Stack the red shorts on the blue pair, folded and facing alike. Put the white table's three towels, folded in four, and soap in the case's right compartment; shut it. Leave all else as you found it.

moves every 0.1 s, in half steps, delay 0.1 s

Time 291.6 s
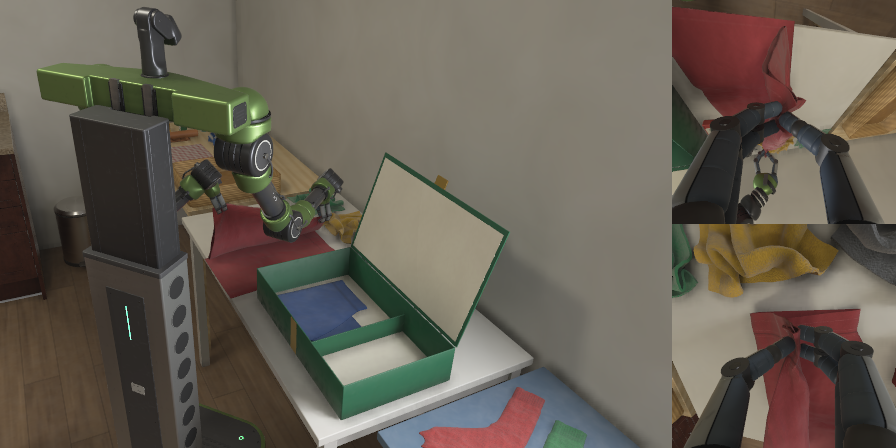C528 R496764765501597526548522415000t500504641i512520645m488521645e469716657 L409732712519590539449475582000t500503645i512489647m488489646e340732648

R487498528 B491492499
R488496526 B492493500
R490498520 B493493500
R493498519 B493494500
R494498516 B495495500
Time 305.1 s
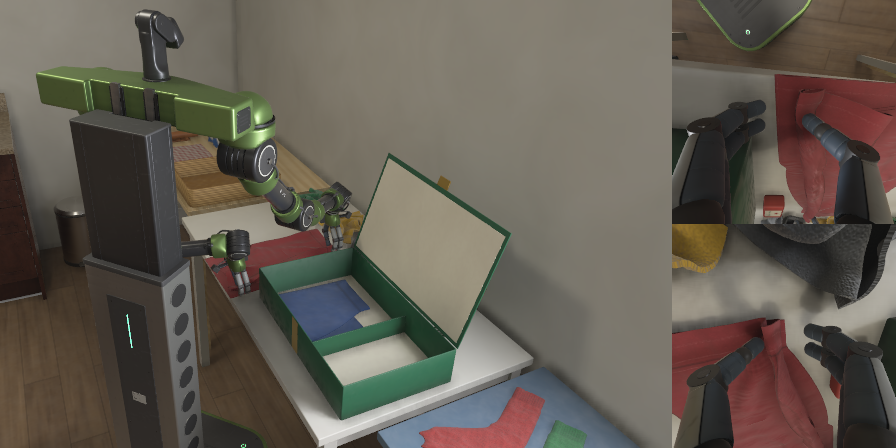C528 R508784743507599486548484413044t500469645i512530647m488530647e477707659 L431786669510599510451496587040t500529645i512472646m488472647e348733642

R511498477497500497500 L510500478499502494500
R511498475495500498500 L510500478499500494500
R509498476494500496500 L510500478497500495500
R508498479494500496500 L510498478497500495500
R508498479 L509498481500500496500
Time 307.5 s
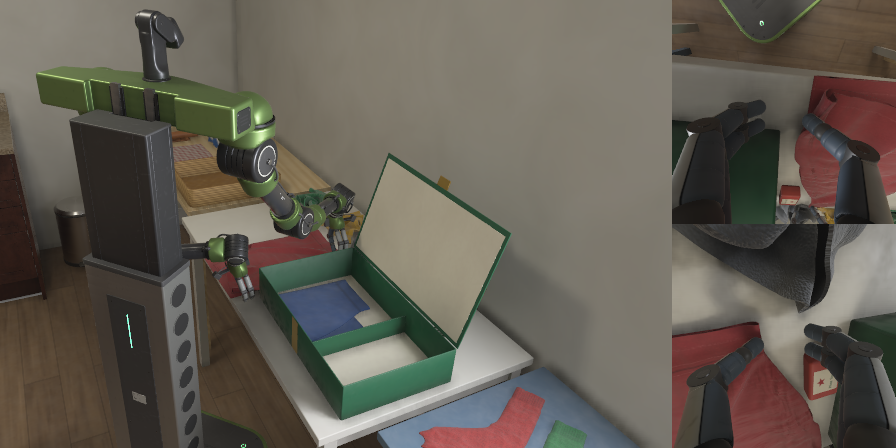C528 R514783734512597479547476415047t500468646i512531647m488531647e477711654 L436784660518598510452500588042t500530645i512471646m488471647e348733642

R485422500506500504500 L492418510499506503500
R484420499507500506500 L490416516502508504500
R484422499509500505500 L487418519502508504500
R486426498509500505500 L483426525500508504500
R484434494509500505500 L480436529500510504500
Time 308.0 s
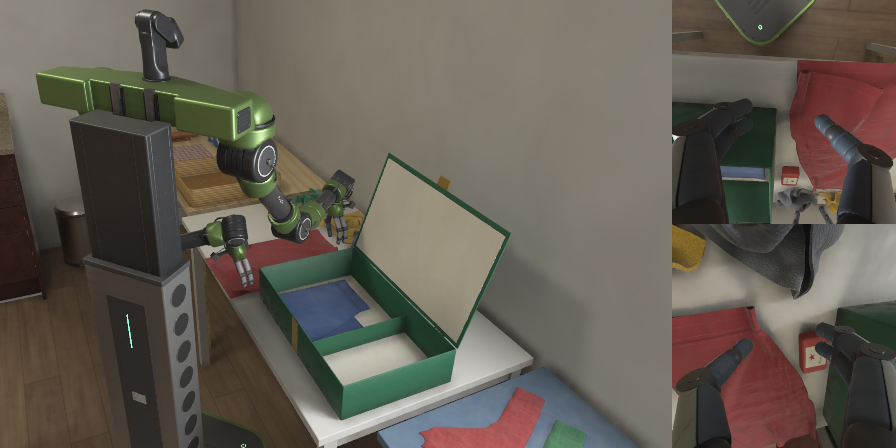C528 R511768734509598484548482414069t500456645i512542647m488543647e476714651 L435768663516598509457499590069t500544645i512458646m488457647e349733642

R482440490508500503500 L477444535500510504500
R481444487507500501500 L473452541499512507500
R480446485506500499500 L466456551499512507500
R479448483506500499500 L459458559499514507500
R478448481507500501500 L450460567499514507500
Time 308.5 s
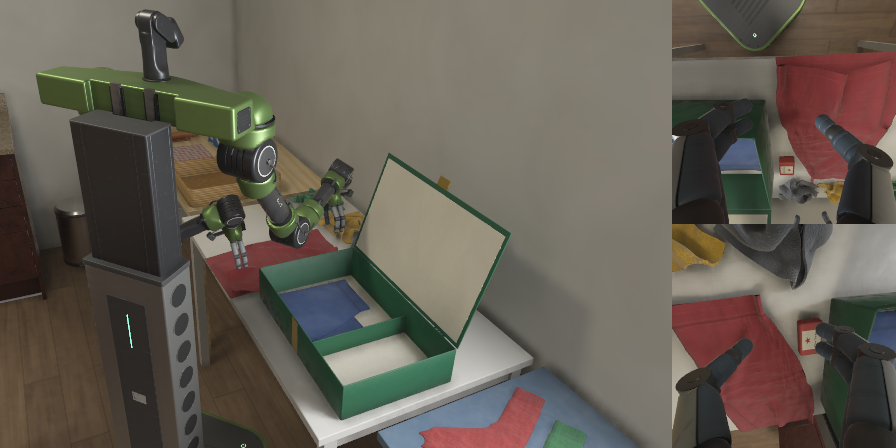C528 R508755733507599490548488413070t500456645i512543647m488543647e474716648 L430756671513599507464499593070t500544645i512458646m488457646e349733642

R477450480507500501500 L444462574499514507500
R478454475507500501500 L437464582497514508500
R477458473506500499500 L432466586499514507500
R479462472506500499500 L427470591499512507500
R479466470506500499500 L426476593499512507500
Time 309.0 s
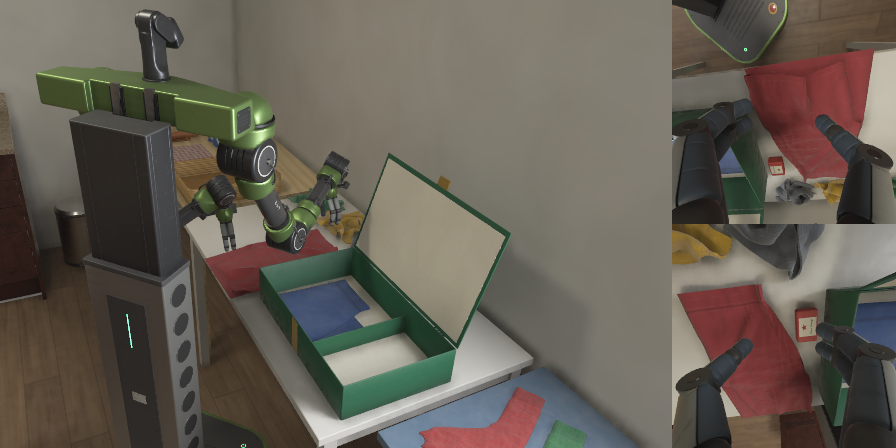C528 R504746729507600495548492413070t500456645i512543647m488543647e472719644 L420749685509600503473499596070t500544645i512458646m488457646e347733642

R481472469506500499500 L424480594499512507500
R483476468506500499500 L424482594501512506500
R483480468504500500500 L425486592501510506500
R483484468504500500500 L427488591501510506500
R483488468504500500500 L430490587500508504500
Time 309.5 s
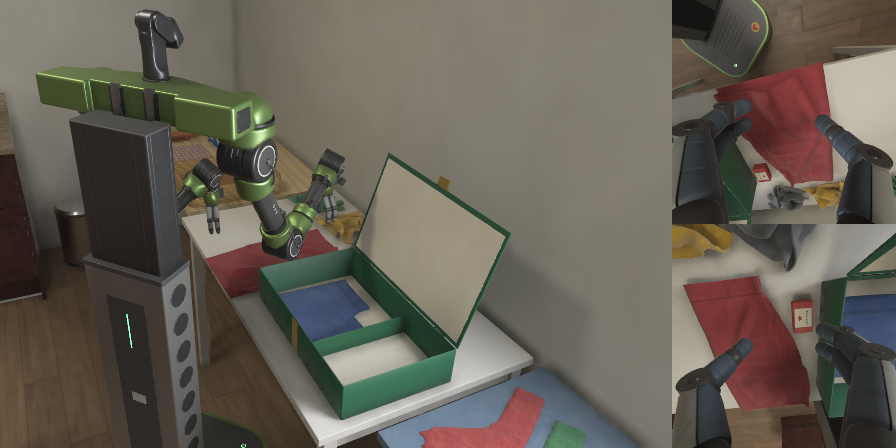C528 R500740723508600500548497412070t500456645i512543647m488543647e469722639 L403744706504600501482500598070t500544645i512458646m488457646e347733641

R486492469504500500500 L433492584500508504500
R486494469504500500500 L434496581500508504500
R489494472 L439498574500508504500
R491496480 L455498551
R495498489502500499500
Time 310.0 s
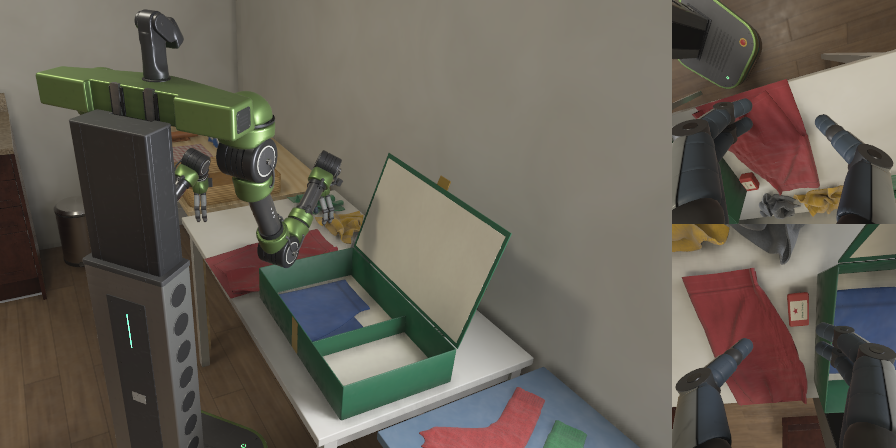C528 R497738717508600504548499412070t500456645i512543647m488543647e467725633 L389743724501600499488501599070t500544645i512458646m488457646e350732646

hold
hold
L499498498
hold
hold
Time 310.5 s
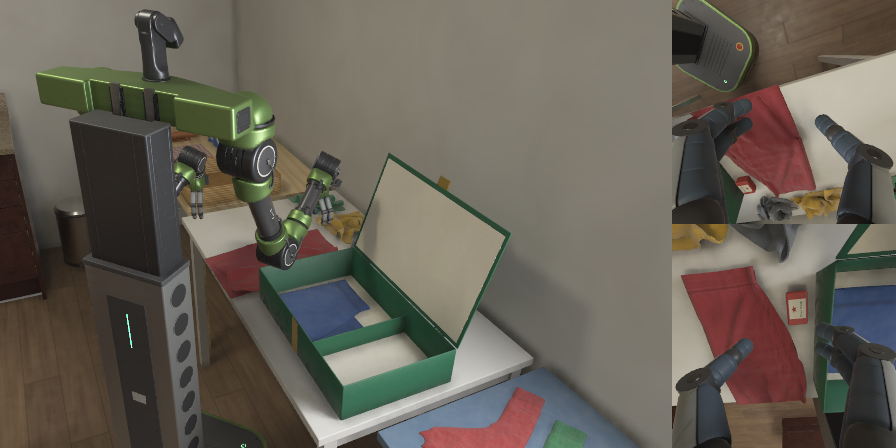C528 R497738716508600504548500412070t500456645i512543647m488543647e466726632 L387743727500600500489500599070t500544645i512458646m488457646e351732647

hold
R501500497
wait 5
R499500498499498498500
R502500499500496496500
R504500500503492492500
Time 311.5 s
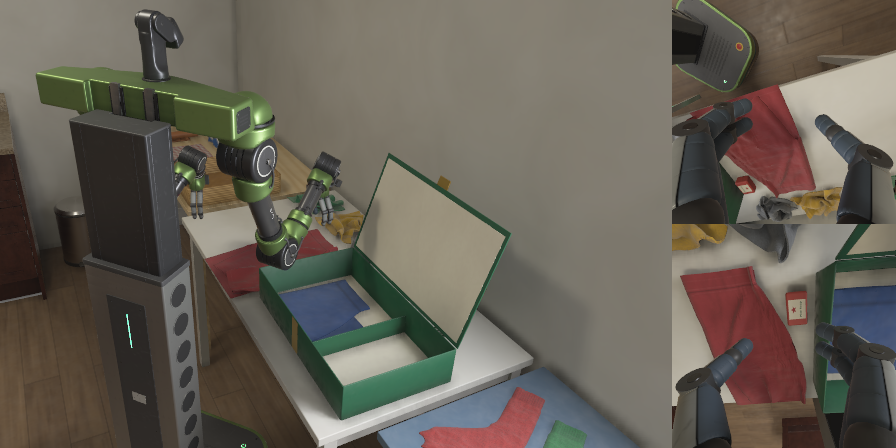C528 R497738716508600504548500412070t500456645i512543647m488543647e466726632 L387743727500600500489500599070t500544645i512458646m488457646e351732647

R509500500504488489500
R511500499504486485500
R513500500504482480500
R514498502506478475500
R518498505507472472500
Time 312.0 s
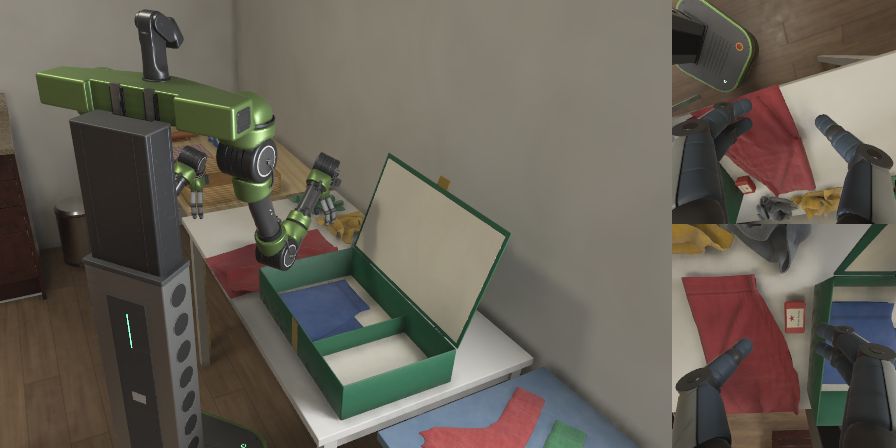C528 R499738716516598507555497417070t500456645i512543647m488543647e466726631 L387743727500600500489500599070t500544645i512458646m488457646e351732647

R520496506507468468500
R520494506508466465500
R521492508507462462500
R520490510507460457500
R519486513508456455500
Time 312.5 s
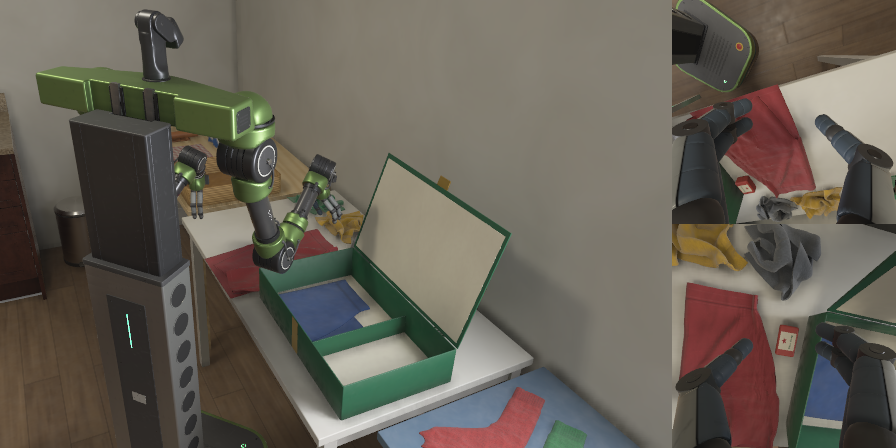C528 R504738718535592518571487430070t500456645i512543647m488543647e464727629 L387743727500600500489500599070t500544645i512458646m488457646e351732647

R517482514507452453500
R513480514505448449500
R508476518506444447500
R502474519505442443500
R496470520504438441500
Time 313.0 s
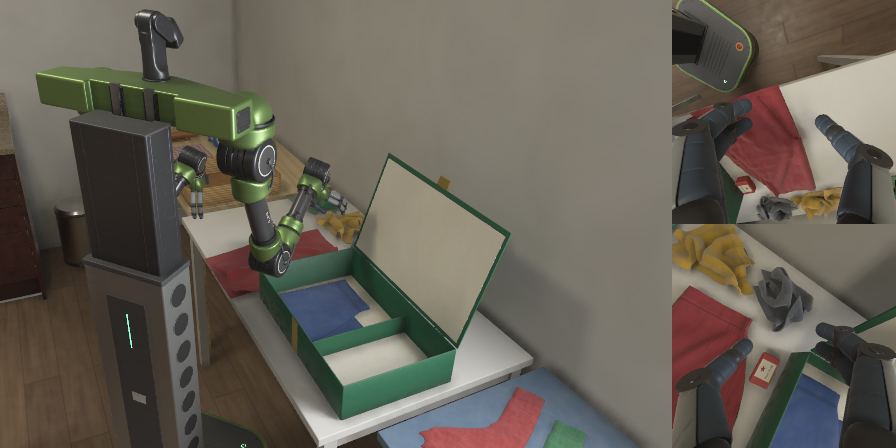C528 R508734722554575538582463456070t500456645i512543647m488543647e461729625 L387743727500600500489500599070t500544645i512458646m488457646e351732647

R490468520503436439500
R482466524500432438500
R473466523498430437500
R466466522497428435500
R459468521495428436500
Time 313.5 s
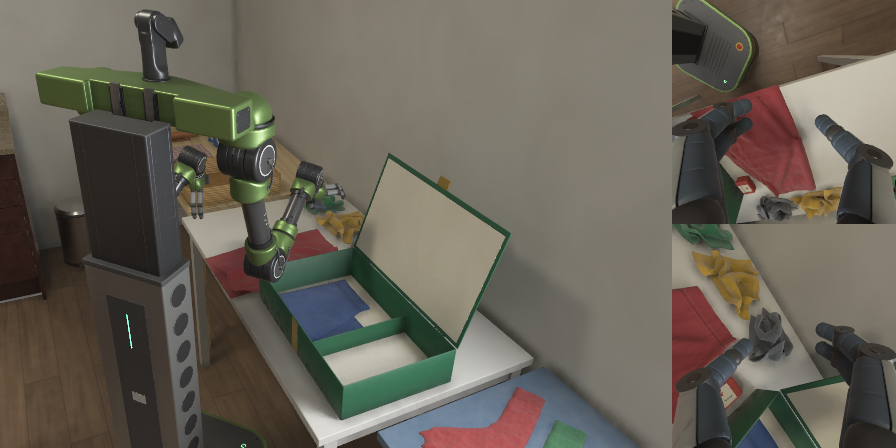C528 R506727727557550566570429492070t500456645i512543647m488543647e458730620 L387743727500600500489500599070t500544645i512458646m488457646e351732647

R452472520494426434500
R447476518491424434500
R440482512489422433500
R437490507485422434500
R434496500483422435500
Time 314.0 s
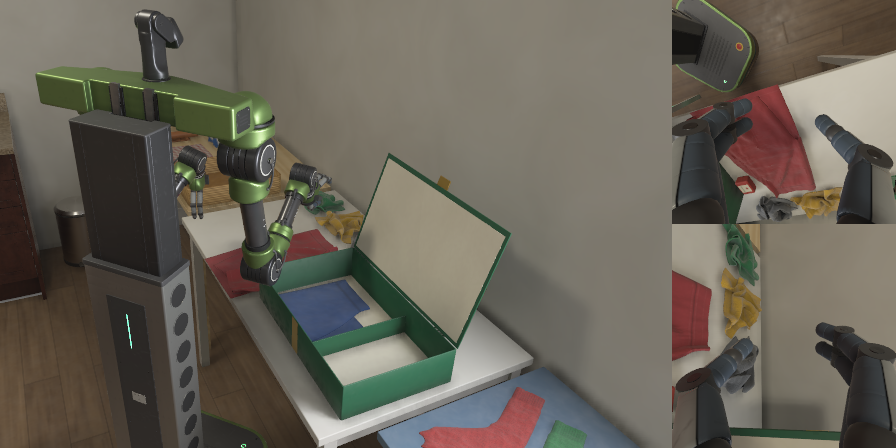C528 R496721732533531589526406523070t500456645i512543647m488543647e456731617 L387743727500600500489500599070t500544645i512458646m488457646e351732647

R433502493483422435500
R434510486481422436500
R437518478480424437500
R440524470476424438500
R446528463474426439500
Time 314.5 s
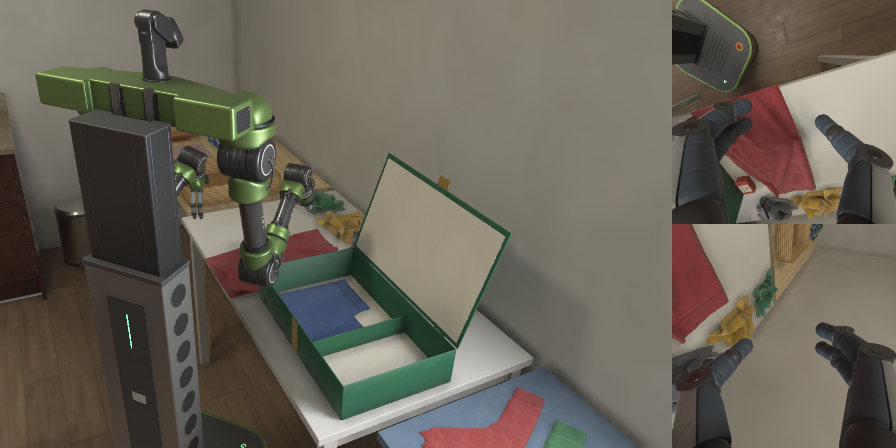C528 R481722731496536593466412533070t500456645i512543647m488543647e455731615 L387743727500600500489500599070t500544645i512458646m488457646e351732647

R454532457472426440500
R462534451473428442500
R469534448471430443500
R477534445470432445500
R484534441469436448500
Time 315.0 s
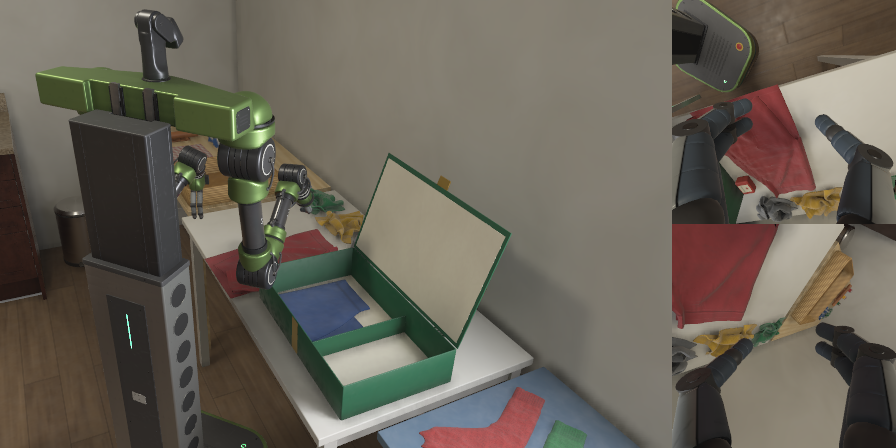C528 R471730722471560575420442515070t500456645i512543647m488543647e453732613 L387743728500600500489500599070t500544645i512458646m488457646e351732647

R492532440470438450500
R498530439470442454500
R505524440471444456500
R511520442470448459500
R514518445471450461500
